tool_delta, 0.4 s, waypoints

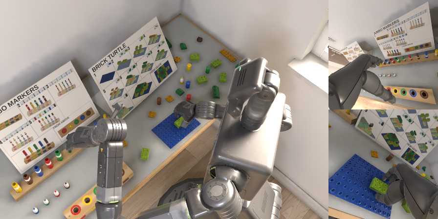R 131 1427 842, -2 100 -1, -66 0 75, 25, tips 15 19 124, 15 74 126, 7 43 68, -10 42 59, -22 40 53. L -212 1119 555, 0 100 0, 95 0 -32, 96, tips 15 12 123, 21 -106 124, 4 -106 125, -13 -107 122, -28 -104 102. Base. Camera 1455, 3 85 53, 100 -4 0

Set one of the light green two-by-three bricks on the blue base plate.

R493505478500500502506t500496500i500504500m499500506r500499505l500499505 L500500500 B500500500
